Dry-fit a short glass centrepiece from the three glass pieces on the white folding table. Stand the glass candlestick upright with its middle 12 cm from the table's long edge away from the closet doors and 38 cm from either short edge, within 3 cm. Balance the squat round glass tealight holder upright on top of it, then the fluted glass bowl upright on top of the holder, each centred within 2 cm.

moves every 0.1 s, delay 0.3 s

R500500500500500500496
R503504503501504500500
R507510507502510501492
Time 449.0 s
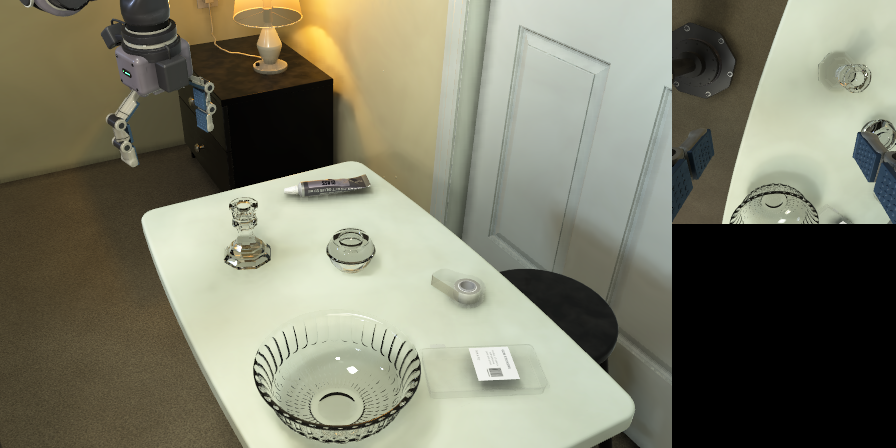C533 R446604458499599511571493570106

R511514511502515502500
R512516513503516502495
R512516513503517502500
R512516513503517502496
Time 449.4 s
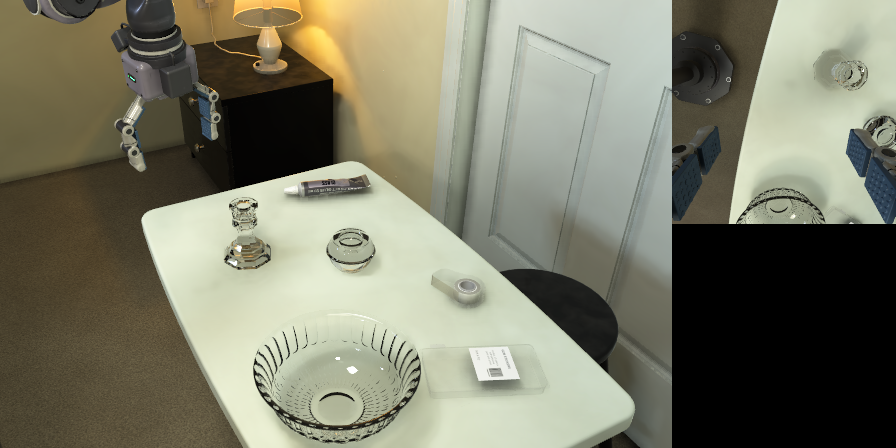C533 R448608460499599513579493560098

R512517513503517502500
R512517513503517502496
R511517512503517502500
R510518512504517502500
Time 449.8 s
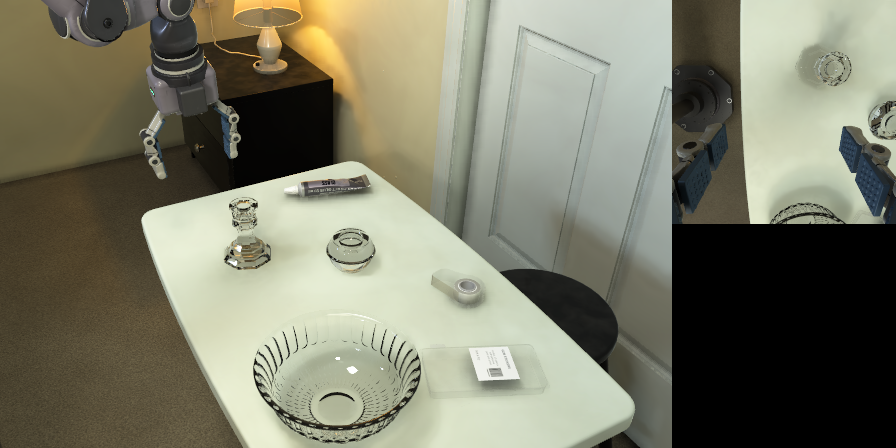C533 R454616466500599517592493538089

R510518512504517502500
R510518512503517502500
R509519512503517502500
R508520512503517502500
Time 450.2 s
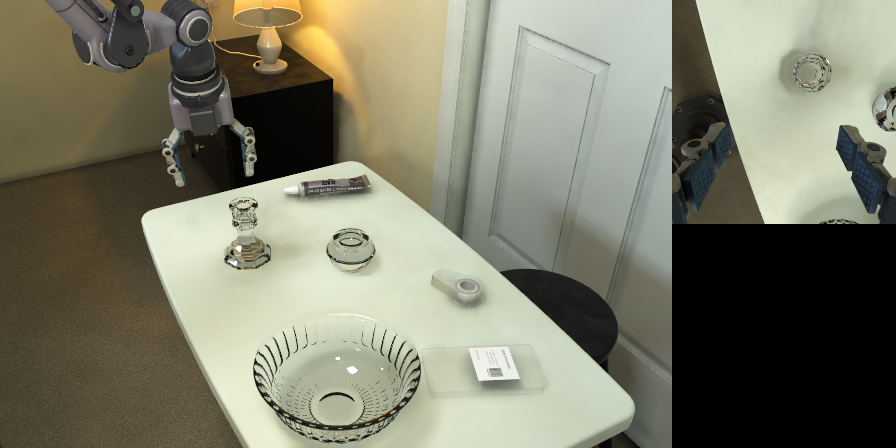C533 R458623471502598522599495513085

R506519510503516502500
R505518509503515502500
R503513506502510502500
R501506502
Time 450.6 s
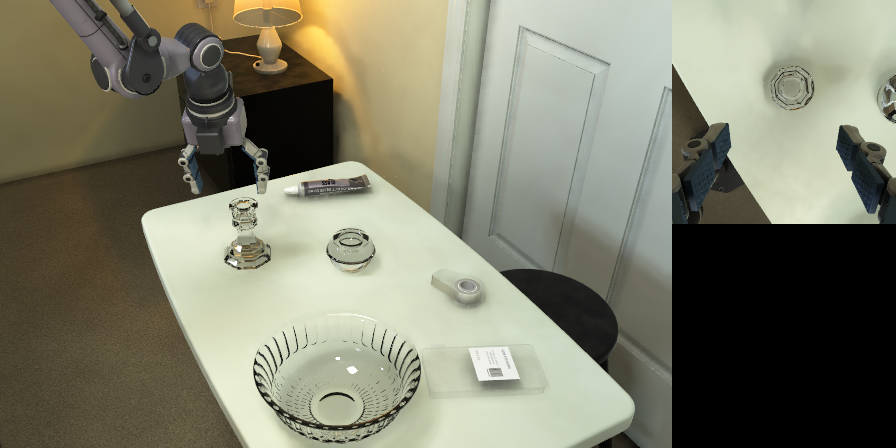C533 R462632476505597525599498487085

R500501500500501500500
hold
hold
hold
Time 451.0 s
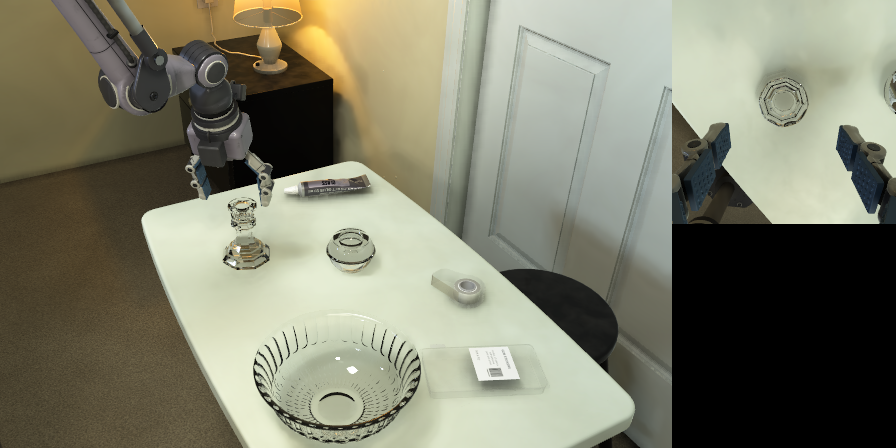C533 R463636478506596526598500478085

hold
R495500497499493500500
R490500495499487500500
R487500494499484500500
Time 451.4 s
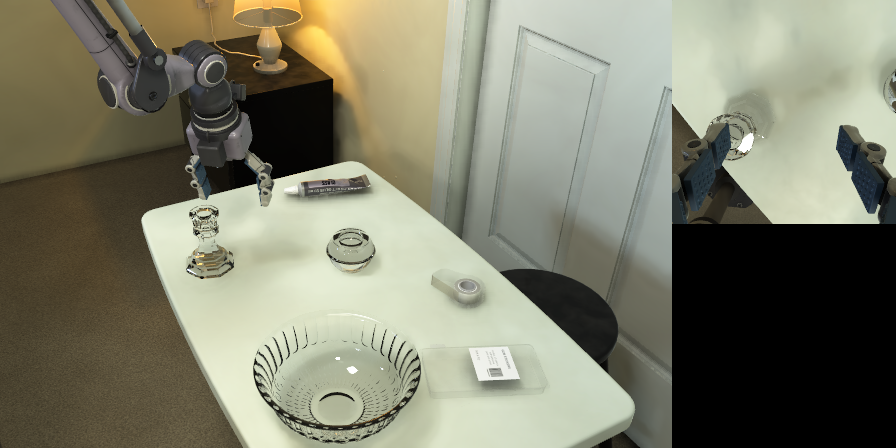C533 R463635478506596526598500478085

R487500494499484500500
R487500493498484500500
R487500494498483500500
R488500494499484500500
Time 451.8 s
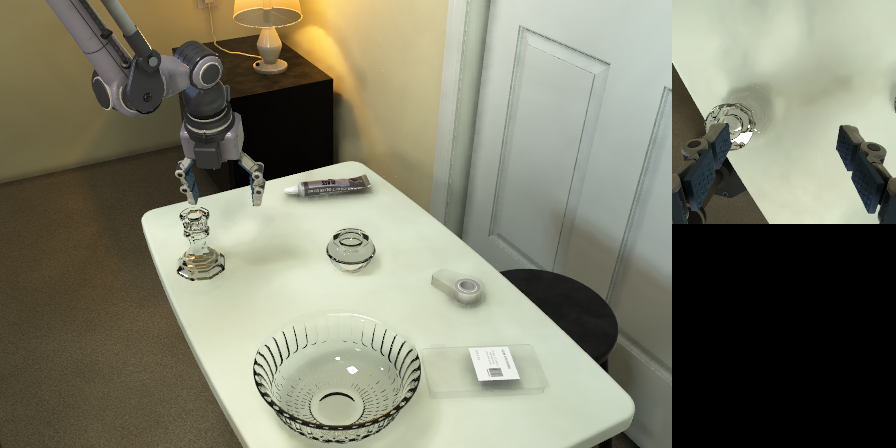C533 R458635475500597525600500499085

R489500494499486500500
R493500496499491500500
hold
hold
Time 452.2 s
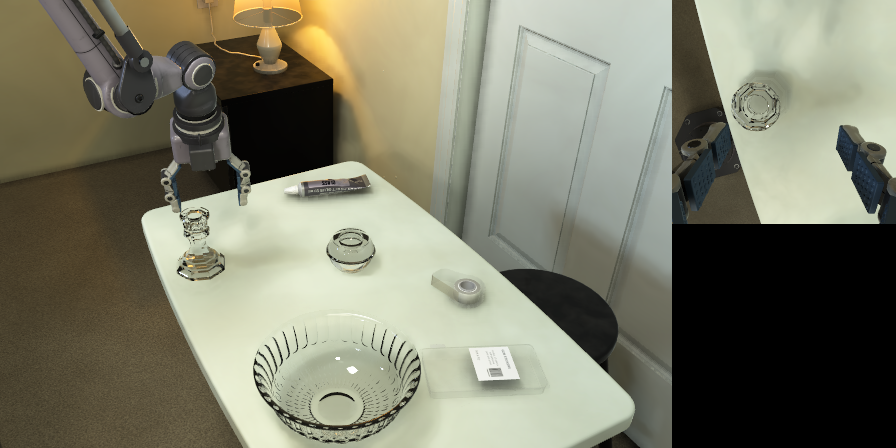C533 R453635473495597523597500522085

hold
R495508502
R489517505500500500495
R487525508
R488529510500500500491
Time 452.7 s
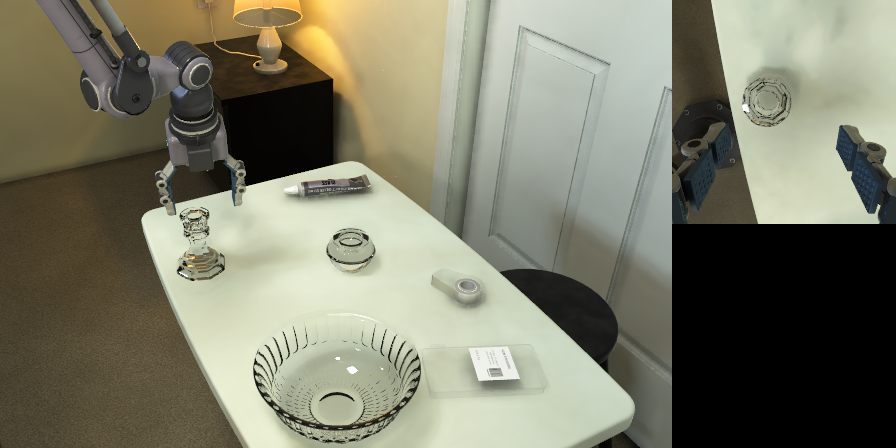C533 R452636472494597522597500525086

R492527509
R496521507
R499513505
R500507503
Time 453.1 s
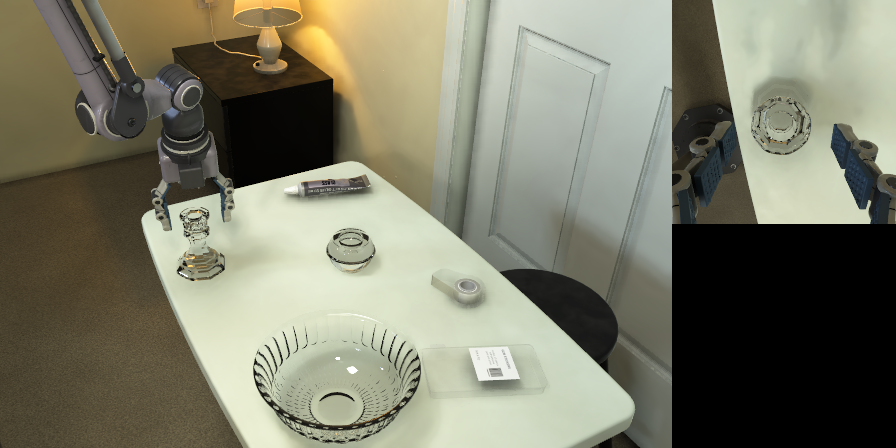C533 R446647476495597522597500525076

R500503501
hold
hold
R500500500500500500460
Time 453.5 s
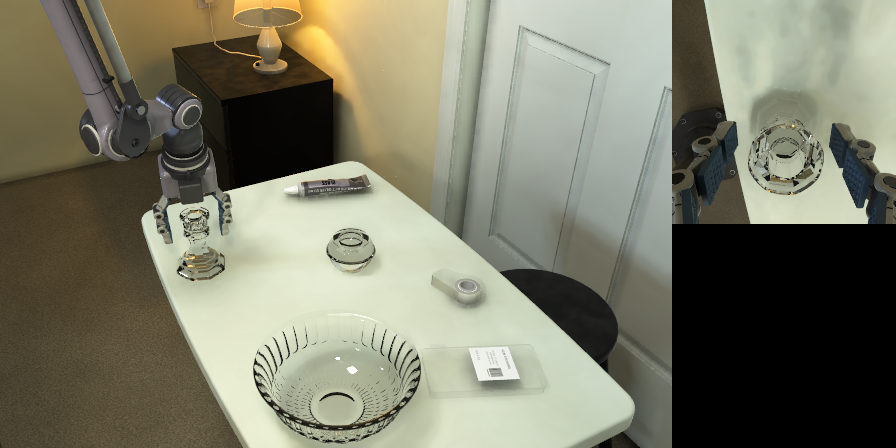C533 R446652478494597522597500525076

R500500500500500500460
R500500500500500500460
R500500500500500500460
R500500500500500500460
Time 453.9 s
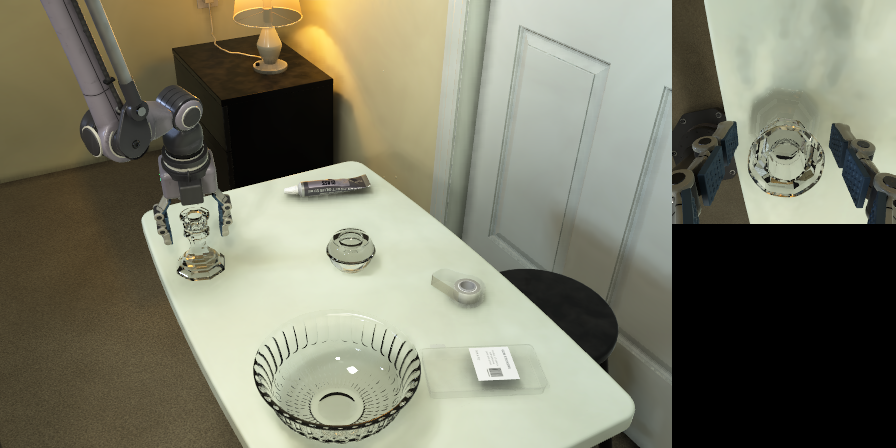C533 R446652478494597522597500525061

R500500500500500500490
R500500500500500500490
R500500500500500500490
hold
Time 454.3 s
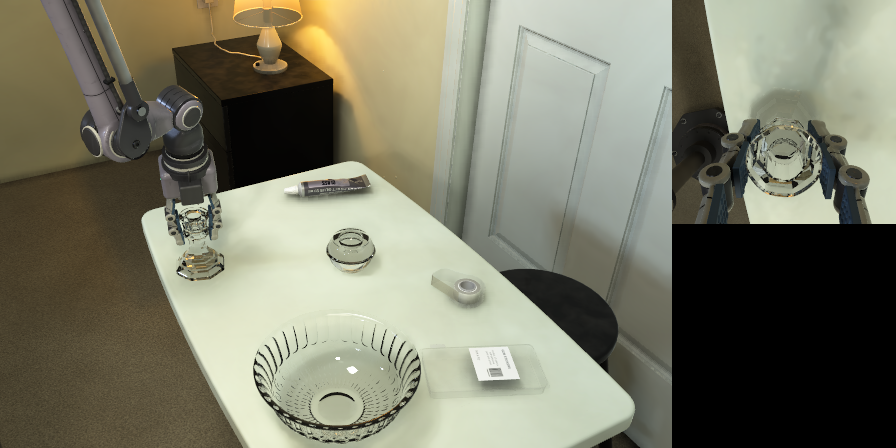C533 R446652478494597522597500525042

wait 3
R500488500
R500477500500501500500
R504472495500502500500
R509473490501503500500
R514480486501504500500
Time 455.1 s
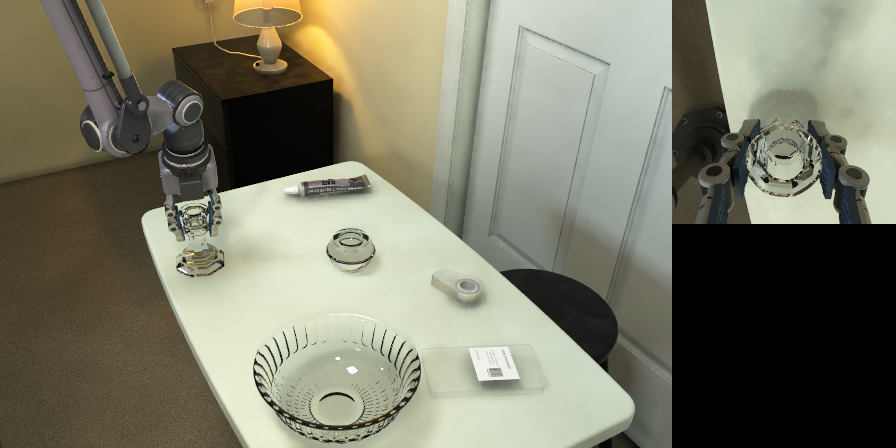C533 R446647478494597522597500525042

R515490485500503500500
R510496490
hold
hold
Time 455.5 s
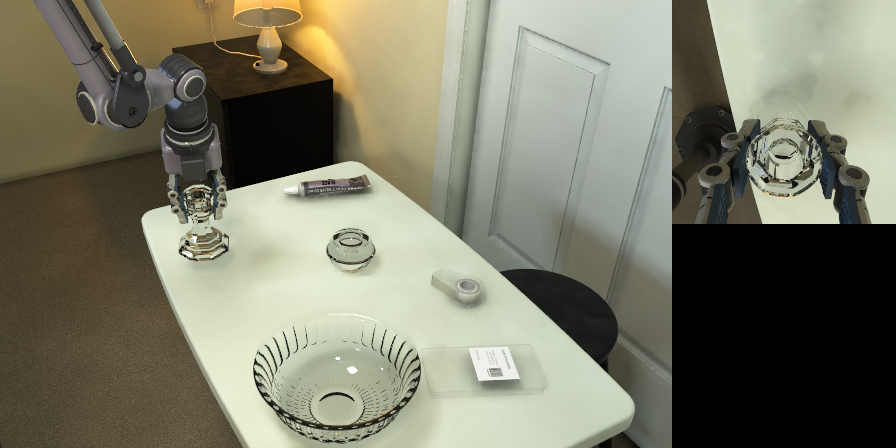C533 R451639472495597523598500520042

hold
R509499491500502500500
R519499481500504500500
R528499471500505500500
R534500465500506500500
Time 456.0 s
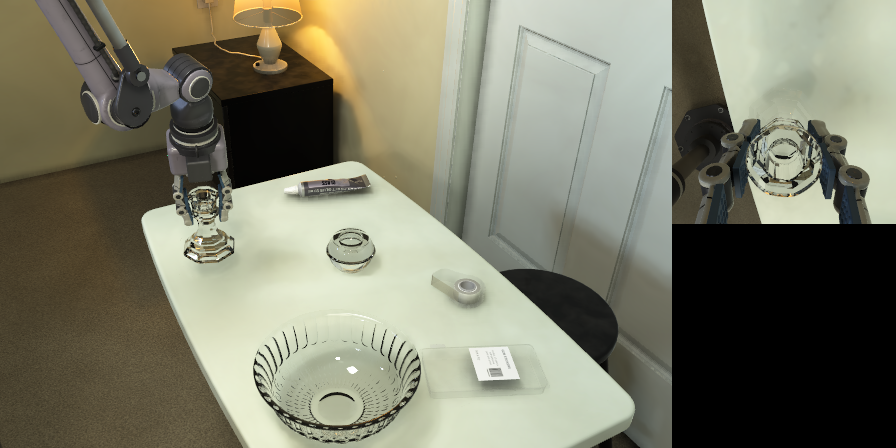C533 R452639471495597523598500520042

R536502462500507500500
R534505465499507499500
R528512471499506499500
R522518478500505500500
